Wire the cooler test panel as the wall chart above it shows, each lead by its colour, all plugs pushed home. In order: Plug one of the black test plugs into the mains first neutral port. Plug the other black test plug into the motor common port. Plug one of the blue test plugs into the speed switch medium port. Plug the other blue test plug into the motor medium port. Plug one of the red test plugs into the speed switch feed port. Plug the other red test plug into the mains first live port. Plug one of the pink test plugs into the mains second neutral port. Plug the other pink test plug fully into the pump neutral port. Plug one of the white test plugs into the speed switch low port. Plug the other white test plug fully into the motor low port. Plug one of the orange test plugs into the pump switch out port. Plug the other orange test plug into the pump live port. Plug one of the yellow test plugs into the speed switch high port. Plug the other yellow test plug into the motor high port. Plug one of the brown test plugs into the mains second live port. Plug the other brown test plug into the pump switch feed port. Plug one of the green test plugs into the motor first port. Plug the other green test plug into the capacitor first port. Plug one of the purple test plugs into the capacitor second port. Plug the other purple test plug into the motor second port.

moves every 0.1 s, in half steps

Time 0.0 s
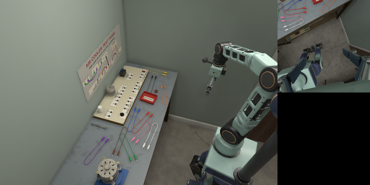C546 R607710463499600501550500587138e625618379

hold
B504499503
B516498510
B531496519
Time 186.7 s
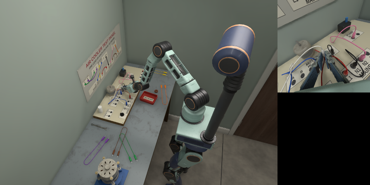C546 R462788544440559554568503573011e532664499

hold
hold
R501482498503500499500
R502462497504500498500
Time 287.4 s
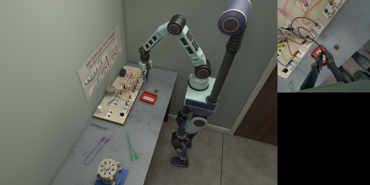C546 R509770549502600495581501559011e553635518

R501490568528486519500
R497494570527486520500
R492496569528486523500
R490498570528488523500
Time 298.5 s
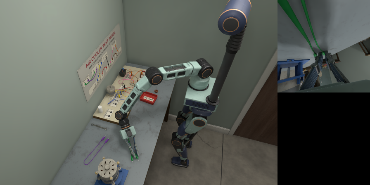C546 R489803399534562429590500544011e520697475

hold
hold
hold
R500476500e506476494
R500448500
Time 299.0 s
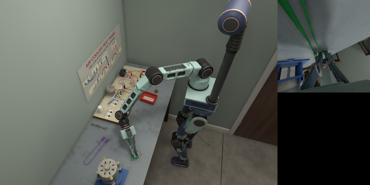C546 R489802399534562429590501543011e520695475

R503422499504498501500
R503408499508496503500
R504400498513494506500
R506398499519492508500
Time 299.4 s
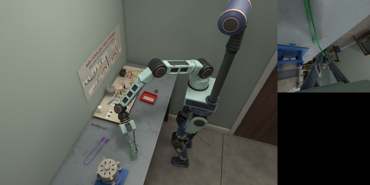C546 R489782399533566433589501545011e525678474

R507394497522490510500
R505392496526490512500
R507394497524490514500
R508392496524490514500
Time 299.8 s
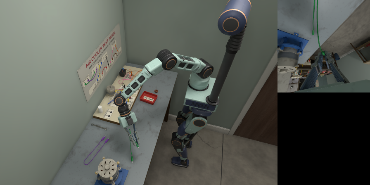C546 R490759398530580448586501551011e538660468

R508394496524490514500
R506394494526488515500e555462472
R509392494525488517500e553468470
R509392494525490517500
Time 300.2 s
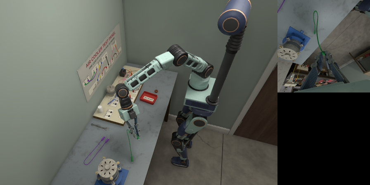C546 R492736397523591466582501558011e550650463

R506392494525490517500
R505394496526488519500
R504392498526488519500
R506390499524488521500
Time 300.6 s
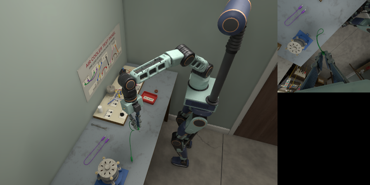C546 R494711396512598485577501564011e556648458

R506398506523484520500
R508406513519478518500
R513428528512472511500
R519454539505466503500
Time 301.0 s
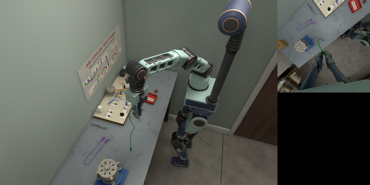C546 R496691399499600500566501575011e559648455

R521476548499464497500
R523492552497466493500
R525502557497466491500
R528502562497468491500
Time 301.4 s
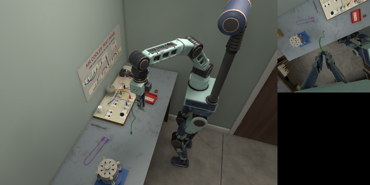C546 R501688411503600498544500590011e566637465

R529498565497476493500
R529498565499484494500
R528500559499490497500
R523504552
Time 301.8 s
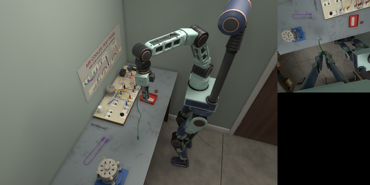C546 R507688424507600497531501595011e574628476

R521522548502500501500
R517548547502498504500
R503570550504496508500
R487578556505494511500
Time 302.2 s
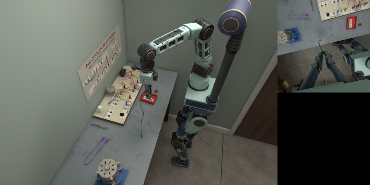C546 R510698435504600498529500596011e581624484

R464568565506492513500
R447554573504492515500
R440544576503492517500
R440544576503492517500
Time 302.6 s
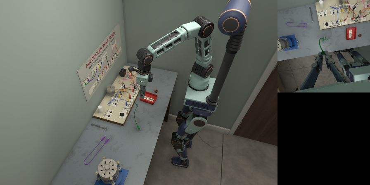C546 R500711450494600501524500597011e581623487

R439546574504490519500e497498505
R437548573504490519500
R439550570502492518500
R438552572502492518500
